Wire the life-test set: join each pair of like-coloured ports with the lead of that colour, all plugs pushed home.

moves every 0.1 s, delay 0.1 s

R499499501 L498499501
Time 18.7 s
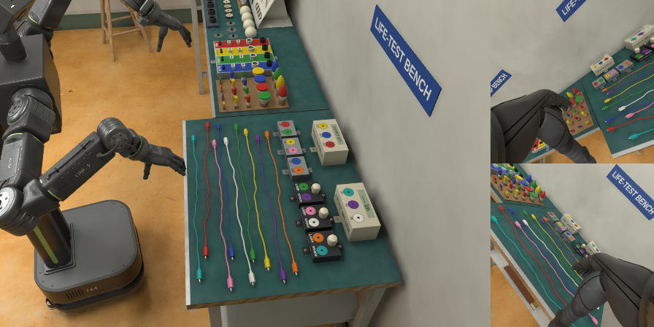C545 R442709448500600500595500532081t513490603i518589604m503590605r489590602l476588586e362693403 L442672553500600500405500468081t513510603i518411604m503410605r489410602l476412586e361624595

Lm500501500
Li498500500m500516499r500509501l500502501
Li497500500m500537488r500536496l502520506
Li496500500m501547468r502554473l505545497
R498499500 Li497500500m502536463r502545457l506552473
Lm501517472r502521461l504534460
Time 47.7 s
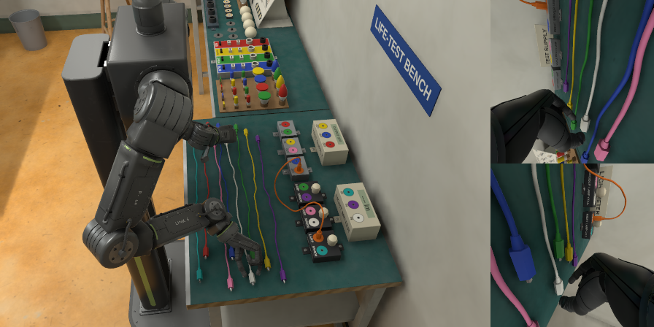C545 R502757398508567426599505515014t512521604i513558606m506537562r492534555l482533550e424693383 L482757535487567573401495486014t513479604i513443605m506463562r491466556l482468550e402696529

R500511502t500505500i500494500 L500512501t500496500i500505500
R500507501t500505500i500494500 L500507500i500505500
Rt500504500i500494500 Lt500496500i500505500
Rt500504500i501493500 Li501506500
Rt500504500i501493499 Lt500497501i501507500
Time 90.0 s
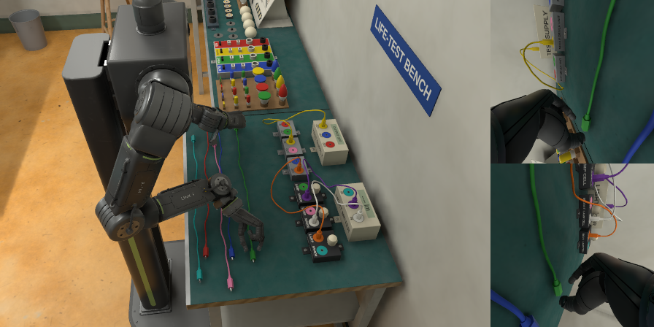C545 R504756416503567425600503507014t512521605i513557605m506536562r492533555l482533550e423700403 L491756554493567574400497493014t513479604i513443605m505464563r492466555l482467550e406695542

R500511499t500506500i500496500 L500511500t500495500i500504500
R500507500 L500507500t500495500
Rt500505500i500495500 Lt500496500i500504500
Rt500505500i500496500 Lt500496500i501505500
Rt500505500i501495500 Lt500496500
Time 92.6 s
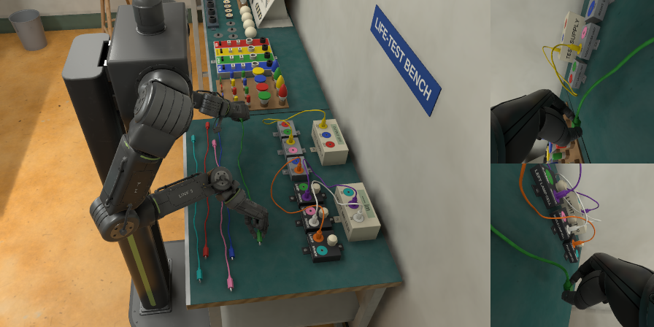C545 R509747424511586449599487499003t513529604i513551605m506538553r491535547l482535543e420698402 L497747553503584554401511489003t513470604i513448605m505462553r492465547l482465543e403691547

R514481520521508492500e502503509 L516478499483498491500
R514482520521509493500e506505506 L516479498483497491500
R513482520520509494500e509506502 L517480498483497491500
R513482520520509494500e510506504 L518481498483497492500
R514483520520509494500 L519482498483497492500
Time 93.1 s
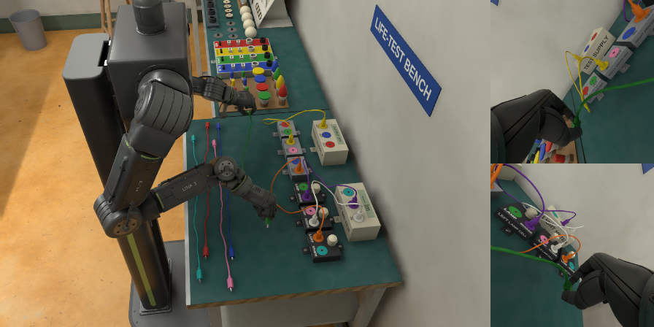C545 R515738434517596478596479480003t513529604i513551605m506538553r491536547l482535543e423700406 L505738551515595529404521480003t512470604i513448606m505462553r492465547l482465543e404689554

R514484521520510494500 L519483498482497493500
R514485521520510494500e507505515 L519484498482497493500
R514486522520511494500e511506510 L520485498482497494500
R514487522519511494500e511506511 L521486498482496494500t499489496r499499499
R515489522519512494500t501512496 L522489497482496495500
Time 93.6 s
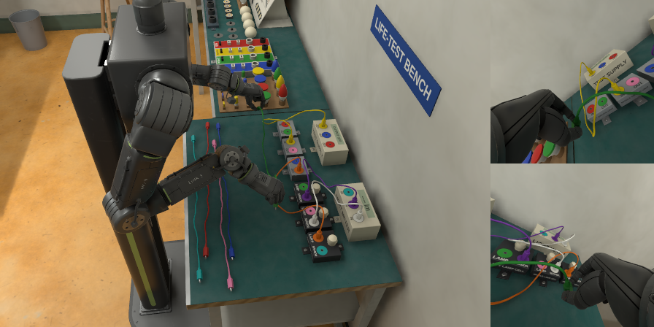C545 R522732444525597504589479459003t513529604i513551605m506538553r491536547l482535543e427703412 L514731550524597504408524470003t512470604i513448606m505462553r492465547l482465543e409690559

R514490523519512494500 L523490496482496495500
R514491524518513494500e507504525 L523492496482495495500
R514492524517514494500e512505520 L524494497482495495500
R514494524517515495500e517506517 L524497496482494496500
R515497525516515495500e519505516 L525500496482494496500
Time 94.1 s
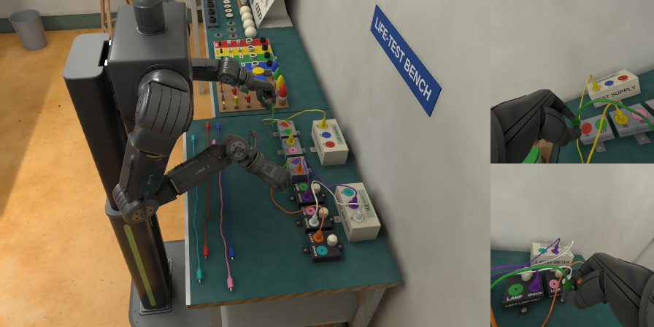C545 R528728454535591522579484440003t513529604i513551605m506538553r491536547l482535543e429704420 L523727548530594482411520458002t511470604i513448606m505462553r491464547l482465542e415692560

R515501525515516495500e520505517 L523506495482493497500
R514506525514517495500e520504517 L521511496483492497500
R513512523513518495500e520504517 L518516497483492498500t501490497
R511517522512519495500e521503516 L515519497483491498500
R509522518510518495500e522503514 L512521497484491499500t501489496i502512496
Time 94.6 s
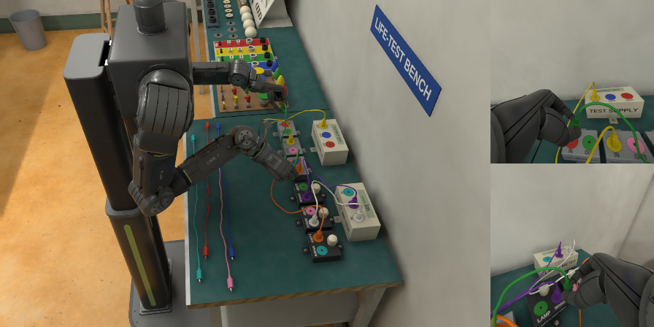C545 R536729466550581530558495419003t513529604i513551605m506538553r491536547l482535543e440707429 L534731545537583459418509444002t511470604i513448606m505462553r491464547l482465542e423698556

R507525516508517496500e523503511 L510523497486490499500i502511496
R506527512505512497500e523503504 L508524498490493499500
R505528509t502515495i502486496e524504497 L506525498
R504527506t502517493i503484494e523504491 L504523498
R503523504t502520492i503482493e522503489 L503521498
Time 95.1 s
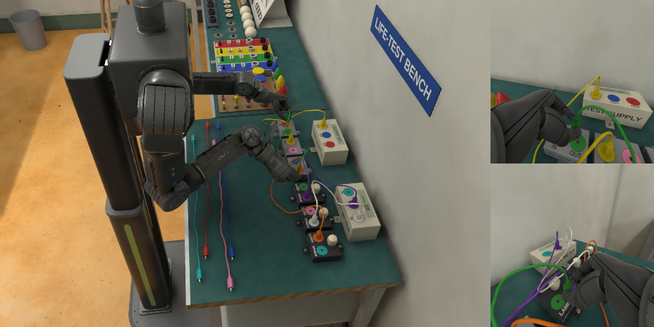C545 R539739473560576527541500409003t513529604i513551605m506537553r491536547l482535543e448708431 L538740545543575450424500435002t511470604i513448605m505462553r491464547l482465542e426701551

R506515502t502521491i504479491e523502489 L502514498
R511508501i503480492e526501491
R515502500t501518493i503482493e526501494 L499502499
R515500501t500511496i502489496r500501499e523500496
R511499500t500510497e516500498
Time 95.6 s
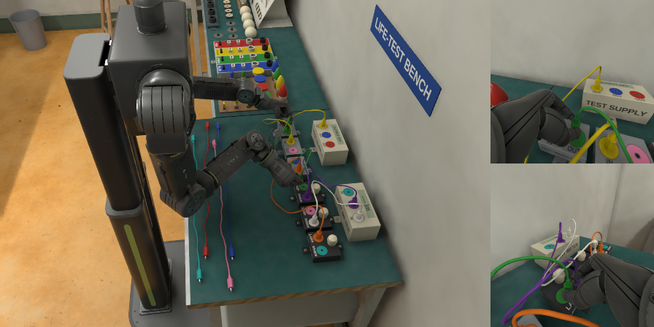C545 R544746474560576527541500409002t514530604i513551605m506537553r491536547l482535543e460709426 L539746544543575450424500435002t511470604i513448605m505462553r491464547l482465542e428702550

Lt502489496i501510497
hold
hold
Rt500512496i501490497
hold
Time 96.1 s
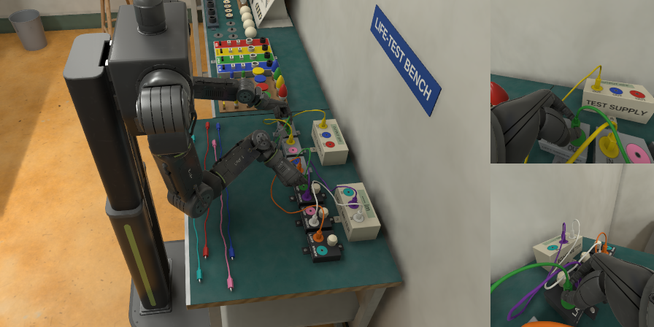C545 R546746474560576527541500409003t513529605i513551605m506537553r492536547l482535543e462709426 L539746544543575450424500435002t511470604i513448605m505462553r491464547l482465542e428702550

hold
R499499499
R498499498 L499498498
hold
hold
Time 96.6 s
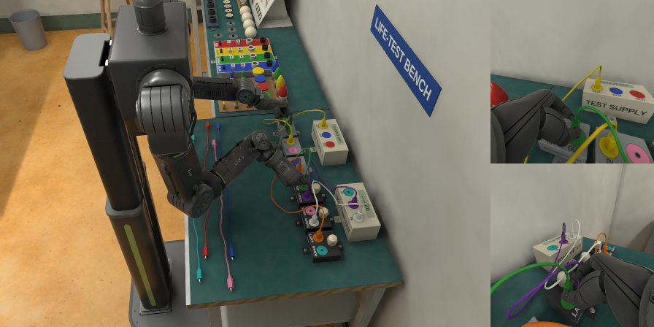C545 R546746474560576527541500409003t513529604i513551605m506537553r492536547l482535543e462709426 L539746544543575450424500435002t511470604i513448605m505462553r491464547l482465542e428702550

R499499499
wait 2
R500501499 L498500497
R500503498 L498501496
R500506498 L499503496
R500507498 L499505497
R499506500 L499506499
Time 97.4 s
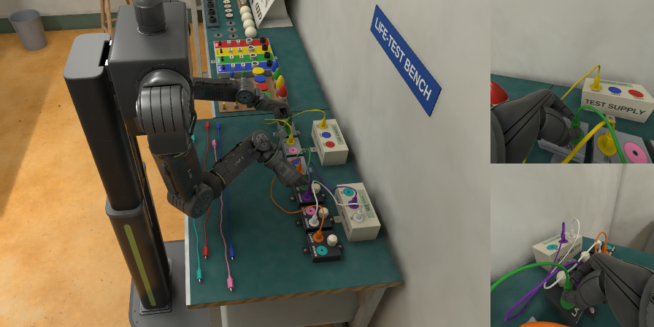C545 R546747474560576527541500409003t513529604i513551605m506537553r492536547l482535543e462709426 L539747543543575450424500435002t511470604i513448605m505462553r491464547l482465542e428703549

R499505501 L499506499
hold
Rt500513495i502487495 L499503499500500501500t501487495i502513496
Rt501516494i503485494 Lt501485494i502515495
Rt500518493i503482493 Lt501483493i503517494
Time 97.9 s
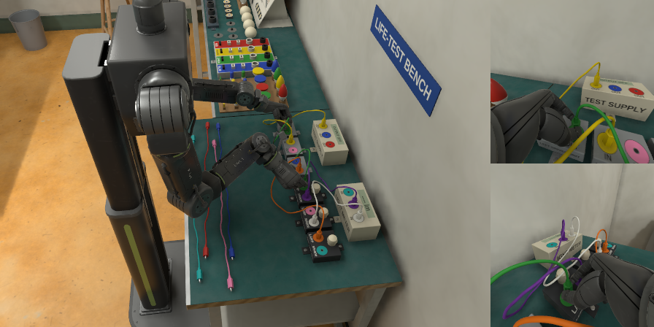C545 R546748474560575527541500409002t514530604i513551605m506537553r492536547l482535543e462709426 L539748543543575450424500435002t512469603i513448605m505462553r491464547l482465542e428703549

Rt501520492i504481492 Lt502481492i504520492
Rt501522491i504479491 Lt502479491i504522491
Rt501523490i502478490 L500501499t502478490
Rt503529486i498474486 Lt503472486i500527487
R500502499t505533482i505470482 Lt505469482i504531483
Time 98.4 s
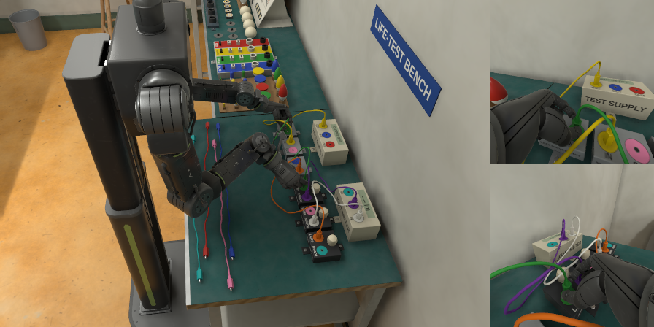C545 R546748474560575527541500409002t513530604i515550605m506537553r492536547l482535543e462709426 L538748543543575450424500435001t512469603i516449606m505462553r491464547l482465542e428703549

R499503500 L500503499t505469482
R499506500e504500499 L500506499t505469482i506532482
R499508500e506500497 L499509498
R500510500e506500498 L499511498
R500510500 L499511498
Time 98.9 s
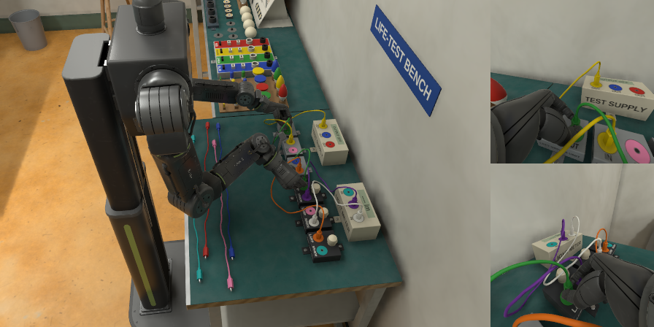C545 R546749474560575527541500409001t514530604i513550605m506537553r492536547l482535543e463708426 L539749543543575450424500435000t512468603i513448606m505462553r491464547l482465542e428703549

hold
R500508501 L500509499
L500509499t503471484i506534481
hold
hold
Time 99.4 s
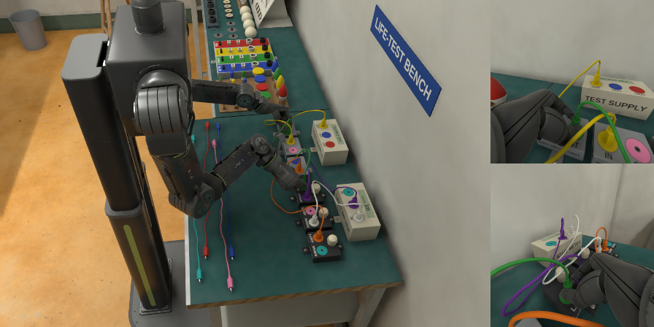C545 R546750474561575527541500409001t516530604i513549604m506537553r492536547l482535543e464708426 L539750543544575450424501435000t514467603i514448606m505462553r491464547l482465542e429703548

R501509501 L500510499
R501510501 L499511499
R501510501
R501510501
L500508498
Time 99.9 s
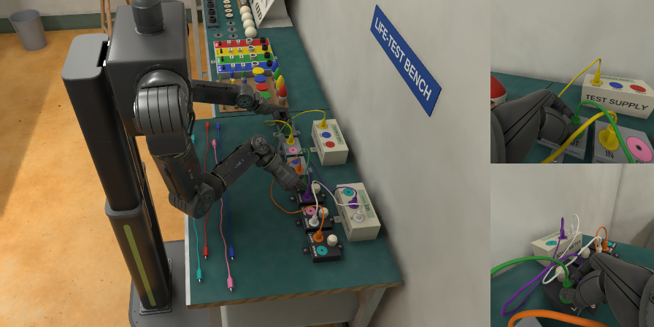C545 R546751474561575527541500409000t518530604i513549604m506537553r492536547l482535543e464709426 L539751543544575450424501435000t514467603i514448606m505462553r491464547l482465542e429703548

hold
hold
R501503502 L500504498
R501500502t500525488i505477489 L500501498t502477489i504527487
Rt499509497i501491497 L500500498t501492497i501510497
R500499501t500499500i500501500 L500499498t500501500i500499500
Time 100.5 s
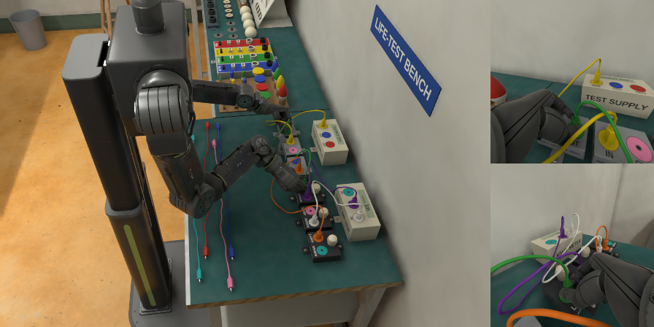C545 R546751474560575527541500409001t517530604i513550604m506537553r492536547l482535543e464709426 L539750543543575450424501435000t514467603i514448606m505462553r491464547l482465542e429703548

Rt501498500 Li500499500
R500499500t501498500i500501500 L499499499t500502500i500499500
R497495499t500498500i500501500 L497495502t501502500i500499500
R493490497t500497500i500502500e489500499 L494490504t501504500i500497500
R488482494t500497500e481501499 L490482507
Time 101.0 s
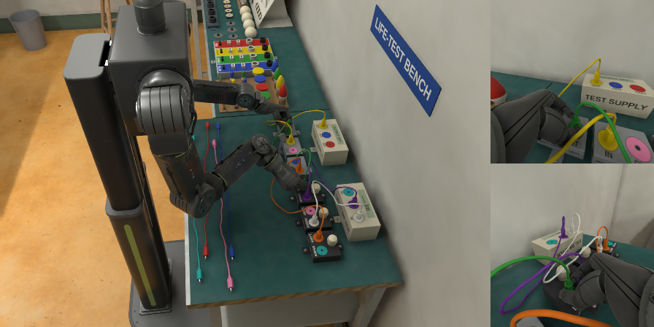C545 R546750474560576527541500409005t518528604i513553605m506537553r492536547l482535543e464709426 L539750543543576450424500435004t513470603i514445606m505462553r491464547l482465542e428703548

R485476492e477501497 L488475509501500499500t500502500
R484470490497495500500t499497500m500500502r500500501l500500501e473501494 L487470509505502499500t500503500i500501499m500501504r500501503l500501503
R485467489494490501500t497497500m500500505r500499503l500499503e470500494 L488468507510504498500t499503501m500500505l500501502
R486464488491485502500m500498506r500498506l500498505e468498495 L488468505515505498500t499503501i499501500m500500505r500502506l501502505
R486464487488483503500t497499500m499499506r500499504l500499503e468497498 L488468503518506498500t499502501m500500505r500501503l500501502
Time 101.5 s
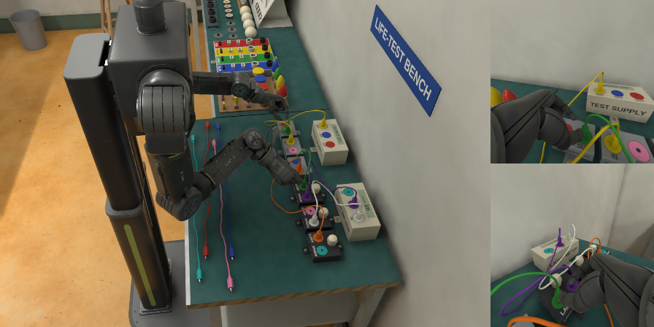C545 R540740472557577528546498411010t517524604i513555605m506537555r492536548l482535544e454709424 L534740547542578453423504436009t514475603i514444605m505463556r491465549l481465544e422699553

R484467484485483503500t498500500i500501500m499500504e471496496 L484469502520506499500m500500502l501502503
R482473480483484504500t498500500m499501503r500499503l501500501e472496494 L480473502521505500500m500500502r500500502l501501502
R479482476482485505500m500500502e469494493 L474481501521504501500t500501500m500500502l501501502
R477491473481486506500m500500502r500499503e466492495 L470489499520503503500
R476499472480487507500l500500501e466491493 L468497498520503504500r500500502l500500501
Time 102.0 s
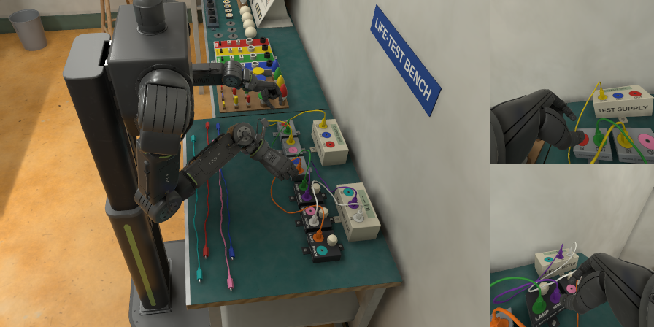C545 R532727463544587522568483429011t513523604i513556605m505536562r492534554l482533548e437707422 L525727550540589477418524447011t513477604i513443606m505463561r491466553l482468549e412695553

R475505472480488507500l500500501e473492486 L468503498520503505500m500500501
R475508472480489507500l500500501e478493482 L468507499520502506500m500500501
R475510473480490508500l500500501e476491486 L469510499520501506500l500499501
R476512473479491508500l500500501e478491487 L469511500520501507500
R476513474479491508500 L469512500519501508500
